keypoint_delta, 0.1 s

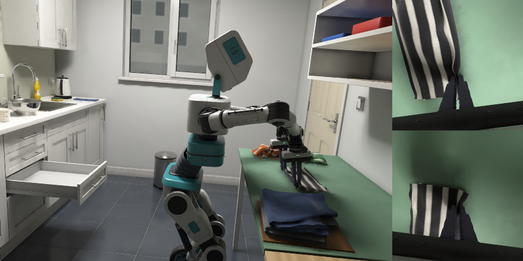R 537 536 1462, 16 99 0, -99 16 1, 10. L 535 534 1698, 15 99 -1, -99 15 2, 7. Base. Camera 1353, 1 20 98, 100 -7 0

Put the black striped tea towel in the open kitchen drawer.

R501503500498500499508500498 L502505501509500501500500502 B500500500
